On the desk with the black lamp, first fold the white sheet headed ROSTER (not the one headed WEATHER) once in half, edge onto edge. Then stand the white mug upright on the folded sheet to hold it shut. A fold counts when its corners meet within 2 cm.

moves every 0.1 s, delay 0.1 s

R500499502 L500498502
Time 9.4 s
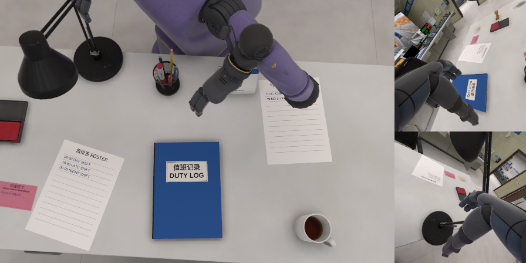C574 R429704402500600501425501434083t517489604i526592607m507592607e388662465 L507697329500600501575499567083t517511604i526408607m507408607e569712340

hold
L500499501
L499499500
L497500500501500501500
L496500500
L496500499502499502500
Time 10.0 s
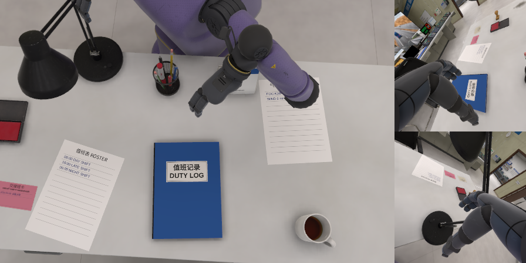C574 R429704402500600501425501434083t517489604i526592607m507592607e388662465 L507697329500600501575499567083t517511604i526408607m507408607e569712340

L495500498502499502500
L494501498502499503500
L493501497502499503500
L492502497503499503500
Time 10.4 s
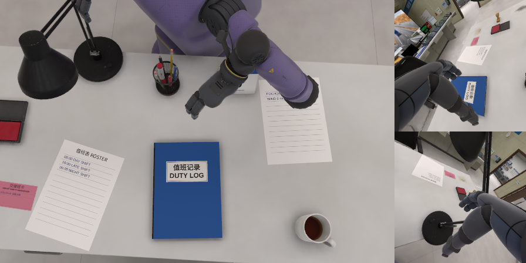C574 R429704402500600501425501434083t517489604i526592607m507592607e388662465 L504698328497600505574499568083t517511604i526408607m507408607e569713340

Re500501499 L491502496503499503500e497502497
L490502496503499503500e496503496
L488502495504499504500
L488503495504499504500
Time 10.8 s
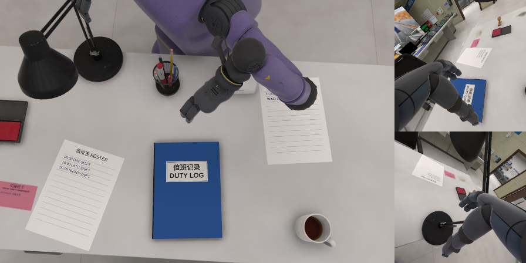C574 R429704402500600501425501434083t517489604i526592607m507592607e388662465 L500700326492599509573499568083t517511604i526408607m507408607e567714339

L488504495504499504500e498502498
L487504495504498504500e497501497
R500499501 L486504494504498504500e496501496
L486504494504498504500e497500497
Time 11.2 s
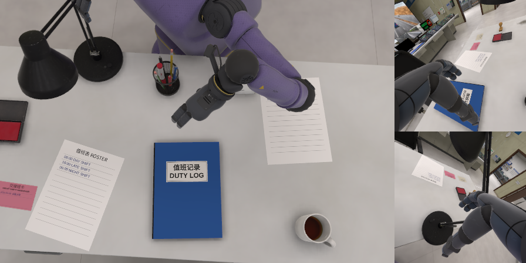C574 R429704402500600501425501434083t517489604i526592607m507592607e388661465 L494702323486598516572499570083t517511604i526408607m507408607e566714338

L485505494504498504500e496501496
L486505494504498504500e495501496
L485505494504498504500e496501496
L485506494504498504500e496501497
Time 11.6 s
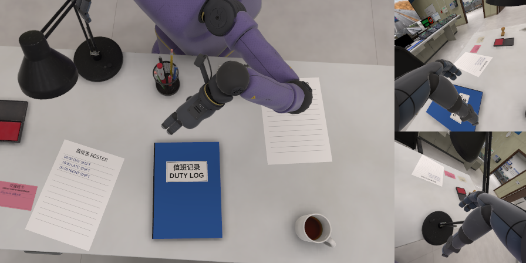C574 R429704401500600501425501434083t517489604i526592607m507592607e388662465 L487704320481596522570498572083t517511604i526408607m507408607e565715337

L485506495504498504500e496501496
L485506494504498503500e495501495
L486506494504497503500e493501495
L486506494504497503500e494501495
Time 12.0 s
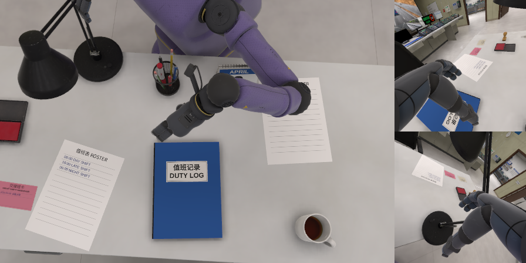C574 R429704402500600501425501434083t517489604i526592607m507592607e388662465 L481707317475593527568497573083t517511604i526408607m507408607e563714336

L486506495504498503500e493500495
L486506495503498503500e495500496
L487506495503497503500e495498496
L488506495503497502500e495499496
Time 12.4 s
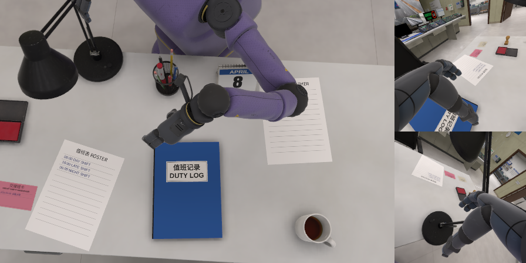C574 R429704401500600501425501434083t517489604i526592607m507592607e389661465 L473710314470590531565495576083t517511604i526408607m507408607e561714335

L489505495502497502500e494499496
L489505495502497502500e495498496
L490505495502497502500e496498497
L492505495502498502500e496498497
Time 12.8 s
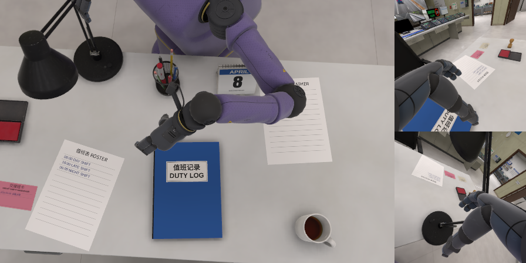C574 R429704401500600501425501434083t517489604i526592607m507592607e388661465 L468713311466588534562494578083t517511604i526408607m507408607e560713334

L493505495501498501500e496498497
L493504496501497501500e496497497
L494503497501497501500e497498498
L495503497501498501500e498499498
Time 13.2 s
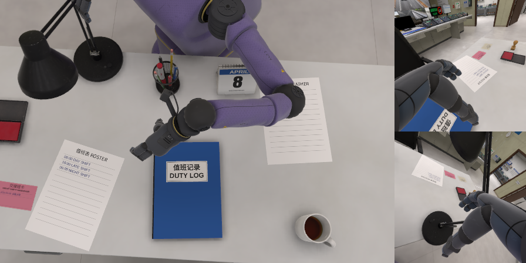C574 R429704401500600501425501434083t517489604i526592607m507592607e388662465 L464716309463586535559493581083t517511604i526408607m507408607e559712333

L495503497501498501500e498499498
L496502497e497498498
L497501498501499501500e497498498
L498500499e497499498
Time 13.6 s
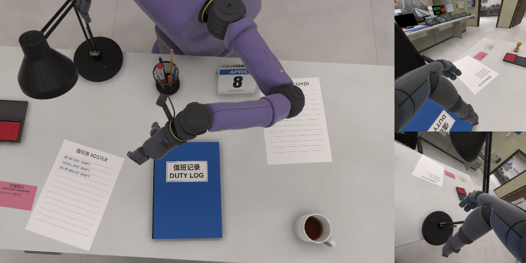C574 R429704401500600501425501434083t517489604i526592607m507592607e388661465 L462718307461585535556492582083t517511604i526408607m507408607e558712333

L498500499500499500500e497499498
L499500500500499500500
L500499501
hold
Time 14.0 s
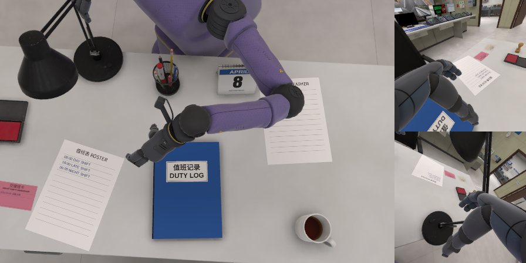C574 R429704401500600501425501434083t517489604i526592607m507592607e389661465 L461718306460585535555492583083t517511604i526408607m507408607e558711333

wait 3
L500497502
L500497503
hold
hold
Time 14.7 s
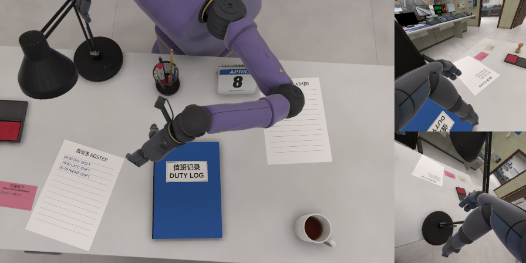C574 R429704401500600501425501434083t517489604i526592607m507592607e388661465 L461718306460585535555492583083t517511604i526408607m507408607e558711333

L489504496500500497500t500498501i500502500m500502500
L477511490501500494500t500489501i500512500m500512500
L467517486502500492500
L463520483502500491500t500494501i500504500m500504500
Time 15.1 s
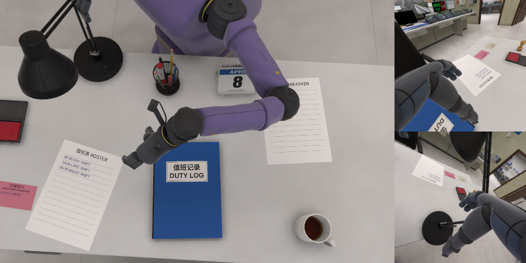C574 R429704402500600501425501434083t517489604i526592607m507592607e388661465 L458720305462586535555490583083t517509605i526410607m507410607e553711330

L461520483500499490500t500496500i500504500m500504500e452493486
L461519483498498490500t500493501i500505500
L460517482495497490500t500498500i500503500
L460517483493495491500t500492500i500506500m500503500
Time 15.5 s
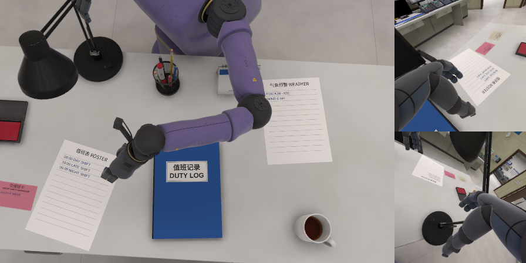C574 R429704401500600501425501434083t517489604i526592607m507592607e389661465 L440730296476590536552480583063t517498606i526420607m507420607e532708324

L459517483490494491500t500502500i500501500m500500499
L459516483488494491500i500499500m500499500
L459516483487494491500
L460516483487494492500t500502499i500499500m500499500e441498513
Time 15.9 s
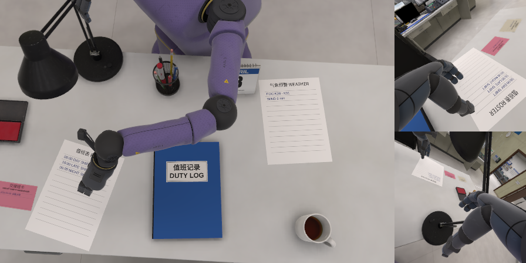C574 R429704402500600501425501434083t517489604i526592607m507592607e389661465 L423738287487597522542485589059t517497606i526422607m507422607e509707324

L462516484488494493500
L466514486489494493500
L477515491492496495500
L487514496495498498500
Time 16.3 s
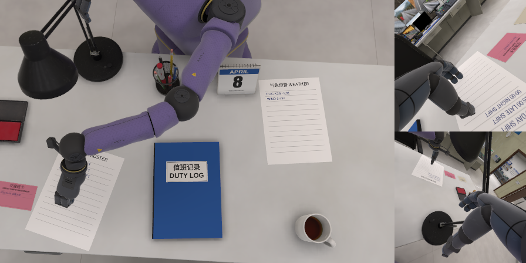C574 R429704402500600501425501434083t517489604i526592607m507592607e389661465 L406745279498600505533496594062t517499605i526421607m507421607e485707331

L496509498497499499500
hold
hold
hold
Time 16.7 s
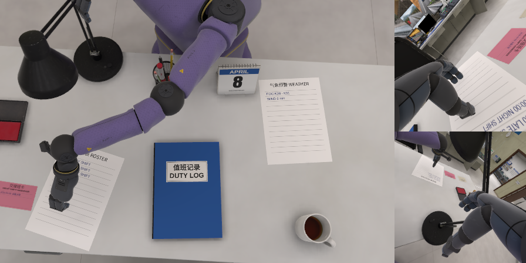C574 R429704402500600501425501434083t517489604i526592607m507592607e389661465 L402750277501600500531500595062t517499605i526421607m507421607e478710335

hold
hold
L502499502
hold
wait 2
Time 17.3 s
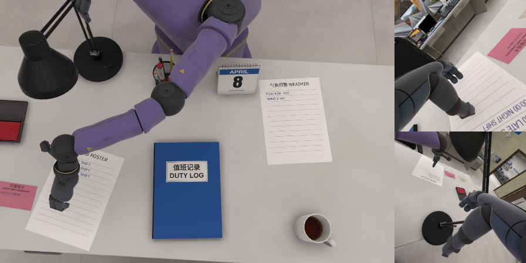C574 R429704402500600501425501434083t517489604i526592607m507592607e389661465 L402750277500600500531500595062t517499605i526421607m507421607e479710334

L502503503
L502514504
L502522504
L502522504
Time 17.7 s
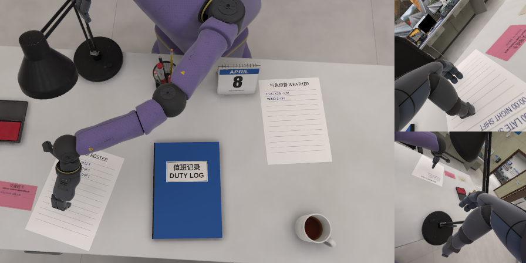C574 R429704402500600501425501434083t517489604i526592607m507592607e389661465 L403754278500600500531500595062t517499605i526421607m507421607e479711334

L501517503
L501516503
L501513502
L501507502
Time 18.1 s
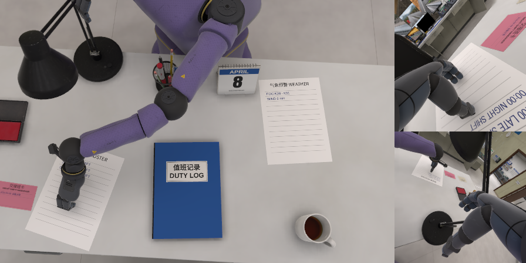C574 R429704402500600501425501434083t517489604i526592607m507592607e389661465 L403763278500600500531500595062t517499605i526421607m507421607e480716333

L501503502
L501503502501499500500
hold
hold
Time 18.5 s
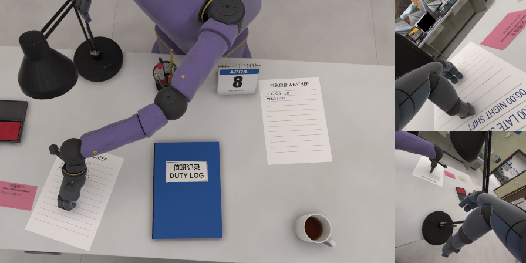C574 R429704402500600501425501434083t517489604i526592607m507592607e389661465 L403763278500600500530500595062t517499605i526421606m507421606e480717333

hold
Lt500499500
Lt500499500
Lt500499501
hold
L502502502t500487500i500511500m500511500
Lt500489500i500512500m500512500
Lt500490500i500512500m500512500
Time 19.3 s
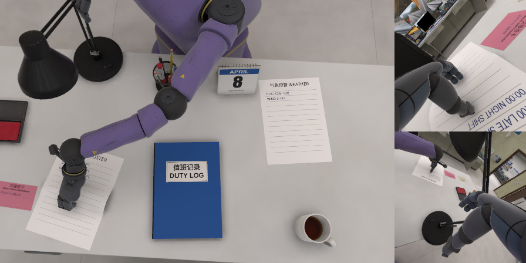C574 R429704402500600501425501434083t517489604i526592607m507592607e389662465 L403763278500600500530500595053t516495606i526426607m507426607e480717333

Lt501490500i500510500m500510500
Lt501490500i500505500m500505500
L501502502t500491500i500505500m500505500
Lt501495499i500505499
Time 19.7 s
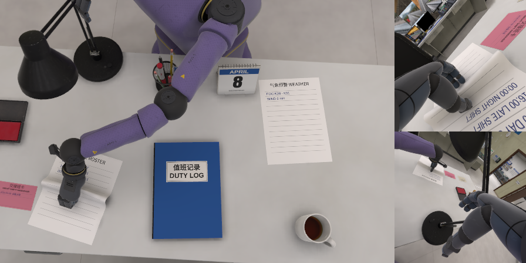C574 R429704402500600501425501434083t517489604i526592607m507592607e389662465 L403763278500600500530500595035t517487606i526437606m507437606e480717333

Lt501489498i500510498m500506499
L502502501t502483496i500514496m500508498
Lt501484497m500507499
Lt501491498i500508498
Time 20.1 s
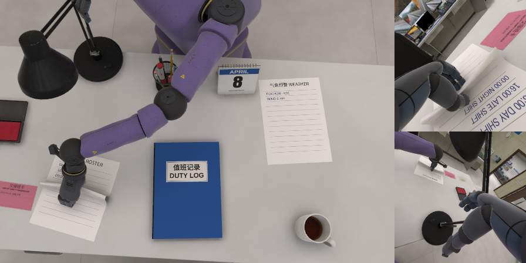C574 R429704402500600501425501434083t517489604i526592607m507592607e389662465 L403764279500600501530499595013t517475604i526446605m507446605e480717333

Lt500499501i500504500m500501501
Lt500503502i500502501
Lt499504502i500501501m500499502
Lm500500501
L501500502t499504501i500501501m500500501
L501491502t500498500i500504499m500502500
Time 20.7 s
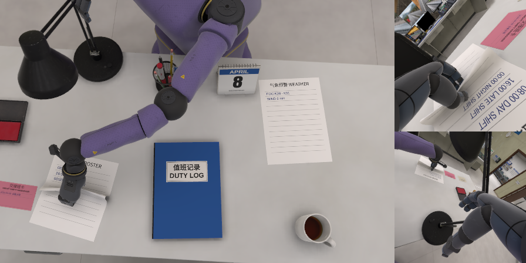C574 R429704402500600501425501434083t517489604i526592607m507592607e389661465 L403763278500600500530500595006t517472604i526450605m507450605e480717333

L501476502t501492498i500508497m500504499
L503459499497500501500t501486496i500511496m500506499
L505450496494498502500m500504499
L507448493490496502500t501490497i500508497m500503500
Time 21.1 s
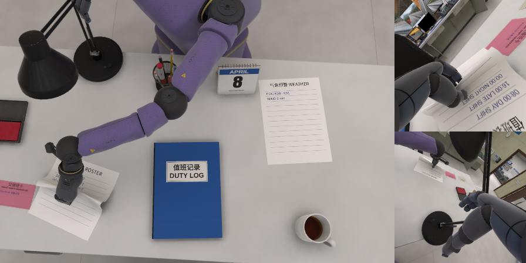C574 R429704402500600501425501434083t517489604i526592607m507592607e389661465 L403755278500600499530501595000t518468603i526454604m507454604e481713333

L509448491487495503500i500509496m500504499e507477499
L510452489485495503500t501489496
L511458488484494503500t500490496i500509496
L511475488484494503500t500492497i500507497m500503499
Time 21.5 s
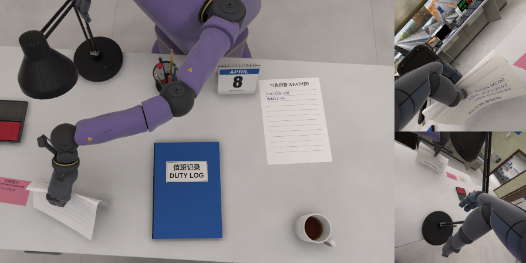C574 R429704402500600501425501434083t517489604i526592607m507592607e389661465 L406733273496598480523520595000t518467604i526455605m507455605e486703332

L511489487483495502500t500494499i500506498
L511498487483495501500t500495499i500505498m500502500
L510500488483494502500t500497499i500504499
L510501488483494502500t499498500i500503499
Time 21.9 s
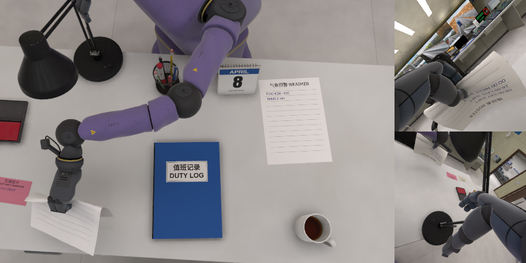C574 R429704402500600501425501434083t517489604i526592607m507592607e389661465 L411726266496590456514544589000t518468604i526455606m507455606e490702330

L511502487483494501500t499499500m500501500
L511502487483494501500t499500500i500502500e496508500
L510501487483495502500i500501500e496507501
L509506493483495501500
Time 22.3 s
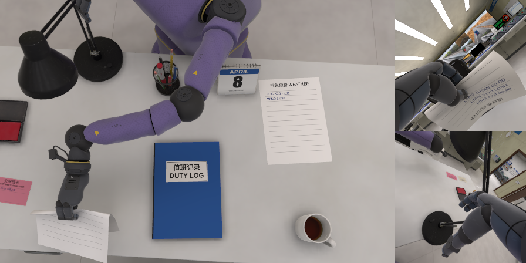C574 R429704402500600501425501434083t517489604i526592607m507592607e389661465 L415727259499575434505566575000t517469605i526455606m507455606e491705329

L508515500483496501500t500501500
L504524515487498501500
L502529531493499500500
L500530541498499500500
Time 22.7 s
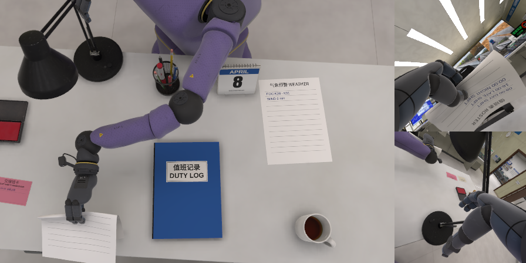C574 R429704402500600501425501434083t517489604i526592607m507592607e389661465 L418731257501559419500581559000t517470605i526456606m507456606e491711328

L500529543502499500500e495509502
L499530540507500500500
L500533535512500500500
L500531526514500500500
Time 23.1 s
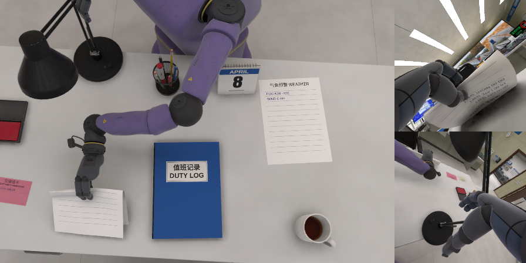C574 R429704402500600501425501434083t517489604i526592607m507592607e389661465 L418747276501560420499580560000t517470605i526456606m507456606e490715328

L500524517513500500500
L501513508508499500500
L501505504
hold
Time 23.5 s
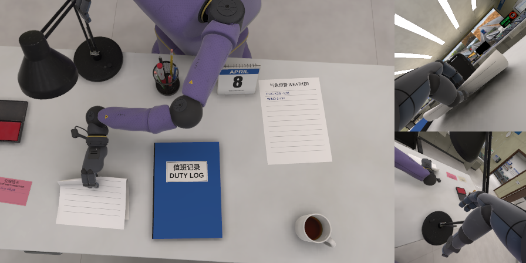C574 R429704402500600501425501434083t517489604i526592607m507592607e389661465 L418758284502573431499569573000t517471605i526456606m507456606e490719328

L500498501
hold
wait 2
L500498500
hold
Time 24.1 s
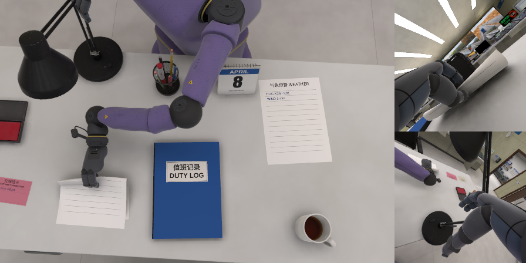C574 R429704402500600501425501434083t517489604i526592607m507592607e389661465 L418759284502573432499568573000t517471605i526456606m507456606e490719328

hold
hold
L500496508502500500500t500501501i500499501m500498501
L500494515504500500500t499511502i500486503m500486503e497494501
L500491519506500501500t500526502i500468504m500470504
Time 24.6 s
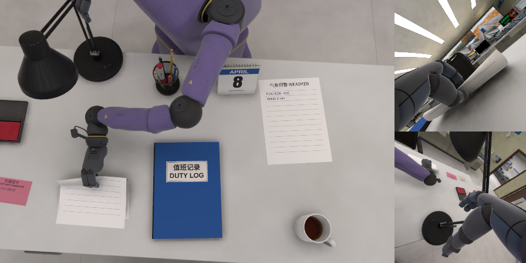C574 R429704402500600501425501434083t517489604i526592607m507592607e389661465 L418759285502574433499568574000t517471605i526456606m507456606e490719328

L499490521506500501500t500537498i500459500m500460500
L500488519507500500500
L500484517508500500500t500518497i500480496m500482497
L500477514510500500500m500491498
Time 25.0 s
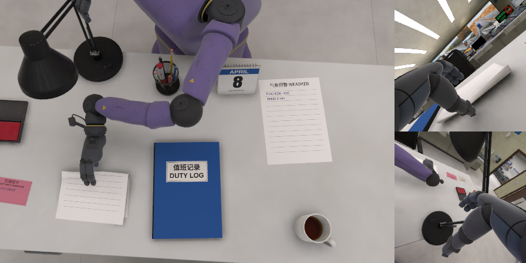C574 R429704402500600501425501434083t517489604i526592607m507592607e389661465 L418755293501580440499560580071t517504606i526417609m507417609e491716328

L500472512512500500500
L500471508511500500500
L500475505509500500500e501486501
L500485503505500500500
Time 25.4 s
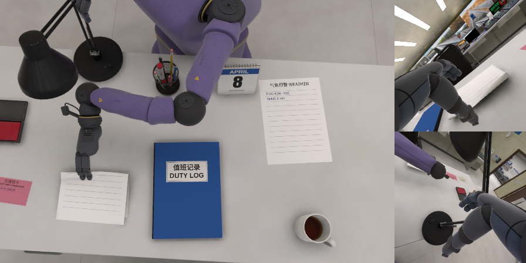C574 R429704402500600501425501434083t517489604i526592607m507592607e389661465 L418745298501588453499547588083t517511604i526408607m507408607e493710327

L501494502
hold
hold
L502501497505501500500
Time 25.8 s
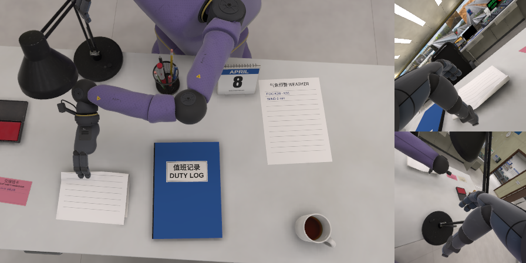C574 R429704402500600501425501434083t517489604i526592607m507592607e389661465 L418742299501591458499542591083t517511604i526408607m507408607e493708328

L503504492511502500500
L504506489515502500500
L504506489516503500500
L504506489515503500500
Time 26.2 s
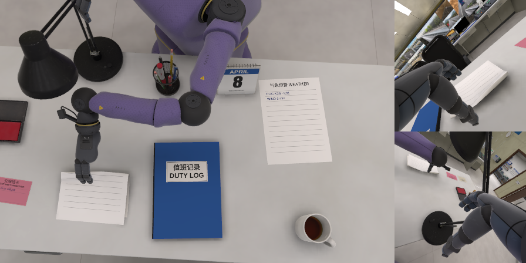C574 R429704402500600501425501434083t517489604i526592607m507592607e389661465 L419745296501597474501526597083t517511604i526408607m507408607e496708327

L504507489515503500500
L504507488516503500500
L504507488516503500500
L504509490514502499500
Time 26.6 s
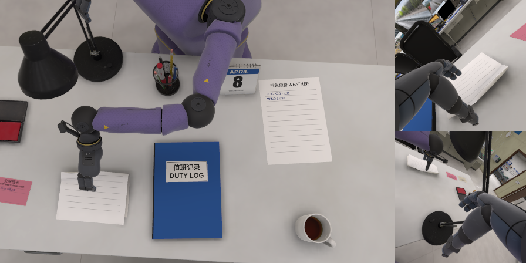C574 R429704402500600501425501434083t517489604i526592607m507592607e389661465 L420748291500600498506502600083t517511604i526408607m507408607e498710326

L503510492512502499500
L502511495510502500500
L503513497507501500500
L502514499505500500500
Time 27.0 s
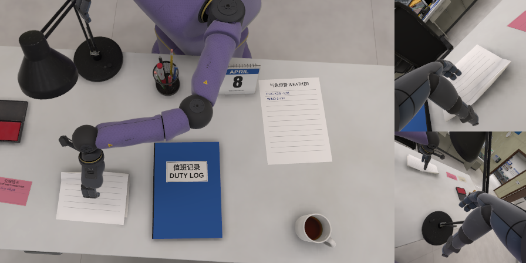C574 R429704402500600501425501434083t517489604i526592607m507592607e389661465 L421754288502599516509484598083t517511604i526408607m507408607e497713326

L502512500504500499500
L502507501
hold
L500498501
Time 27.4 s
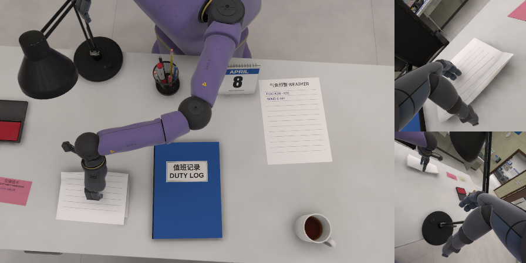C574 R429704401500600501425501434083t517489604i526592607m507592607e389661465 L422759287502598521509479597083t517511604i526408607m507408607e496715326

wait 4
L501499502
hold
L501500502
hold
